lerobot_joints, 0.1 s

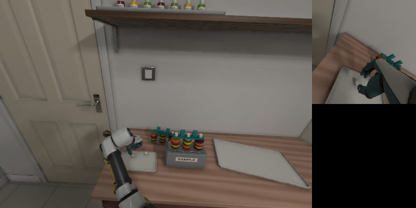R joints 42 -11 75 -37 -87 45, 617 -220 59, 0 0 -100, 68 -73 0, 25, tips 15 26 124, 24 67 125, 7 67 125, -10 40 66, -22 39 59. Torso joints 292. Base. Camera 111 -50 622, 76 -48 -44, -52 -86 4
{"j1.pos": 41.6, "j2.pos": -11.0, "j3.pos": 75.2, "j4.pos": -37.0, "j5.pos": -87.2, "j6.pos": 44.9, "grip.pos": 27, "thumb_x.pos": 15.1, "thumb_y.pos": 26.3, "thumb_z.pos": 124.4, "index_x.pos": 23.8, "index_y.pos": 66.7, "index_z.pos": 125.0, "middle_x.pos": 6.6, "middle_y.pos": 66.8, "middle_z.pos": 125.1, "ring_x.pos": -10.0, "ring_y.pos": 39.9, "ring_z.pos": 65.9, "little_x.pos": -21.6, "little_y.pos": 39.1, "little_z.pos": 59.5, "t1.pos": 292.4, "forward.pos": 0.0, "left.pos": 0.0, "turn_left.pos": 0.0}

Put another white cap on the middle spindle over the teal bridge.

{"j1.pos": 41.0, "j2.pos": -11.1, "j3.pos": 74.5, "j4.pos": -37.1, "j5.pos": -86.1, "j6.pos": 45.8, "grip.pos": 26, "thumb_x.pos": 14.7, "thumb_y.pos": 26.1, "thumb_z.pos": 124.4, "index_x.pos": 23.8, "index_y.pos": 66.7, "index_z.pos": 125.0, "middle_x.pos": 6.6, "middle_y.pos": 66.7, "middle_z.pos": 125.1, "ring_x.pos": -10.1, "ring_y.pos": 40.2, "ring_z.pos": 65.2, "little_x.pos": -21.5, "little_y.pos": 38.9, "little_z.pos": 59.3, "t1.pos": 292.5, "forward.pos": 0.0, "left.pos": 0.0, "turn_left.pos": 0.0}
